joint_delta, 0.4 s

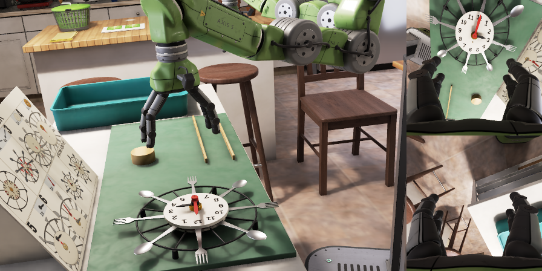R joints 32 18 66 34 107 163 -15, 516 -465 985, 0 0 -100, 0 100 0, 126, tips 18 -74 147, 18 74 147, -18 74 147, -18 -74 147. L joints 41 13 81 25 75 -165 -112, 449 522 1014, 0 1 -100, 83 56 0, 121, tips 18 68 147, 18 -70 147, -18 -70 147, -18 70 147. Torso joints 683. Base. Camera 171 1389 1362, 24 -90 -37, -97 -23 -8

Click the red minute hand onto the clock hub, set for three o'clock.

Ri500500500m500500500r500500500 L499503504493502499502505t500507500i500496500m500497500r500504500 B500500500
